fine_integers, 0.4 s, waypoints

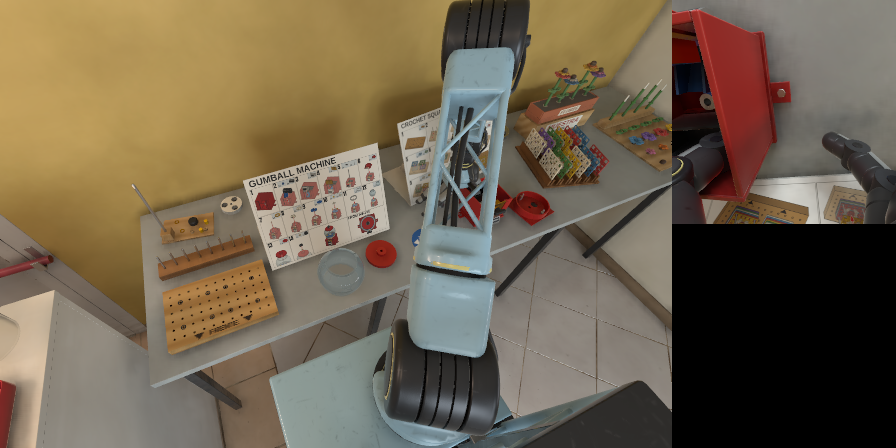R 565 -511 45, -3 -17 -99, 15 97 -17, 79, tips 0 -53 176, 30 125 157, 0 50 178, -30 122 159. Base. Camera 9 175 919, 56 -23 -80, -38 -93 0
56452,-51089,4455,-2330,-31088,2617,7947,0,-5252,17587,3034,12485,15689,0,5025,17815,-3034,12213,15930,0,0,0

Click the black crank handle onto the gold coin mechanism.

56479,-50651,4404,-2324,-31095,2616,7988,0,-5280,17589,3034,12429,15713,0,5009,17815,-3034,12576,15572,0,-1,3
